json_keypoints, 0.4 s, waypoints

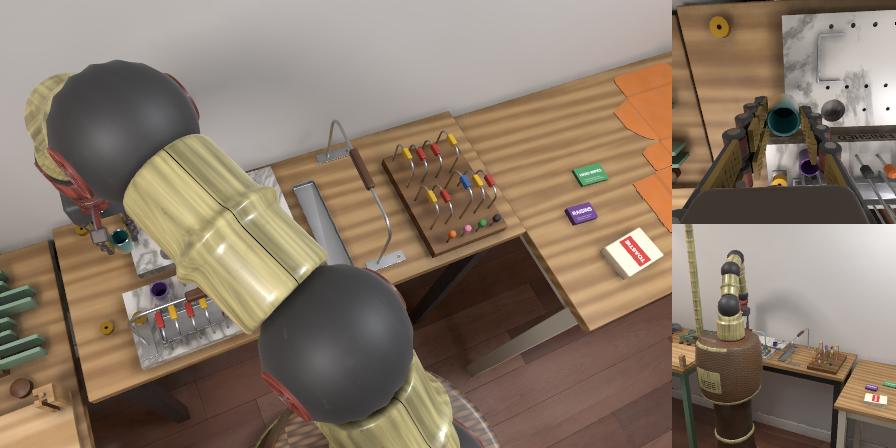R 585 336 84, 0 1 -100, 11 -99 -1, 34. Base. Camera 85 142 1005, 40 -22 -89, -30 -95 10
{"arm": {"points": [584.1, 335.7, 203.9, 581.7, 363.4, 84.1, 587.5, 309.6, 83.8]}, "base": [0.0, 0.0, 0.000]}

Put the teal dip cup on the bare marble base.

{"arm": {"points": [571.5, 264.5, 190.7, 567.5, 288.7, 70.6, 572.9, 239.5, 70.7]}, "base": [0.2, 0.0, 0.000]}
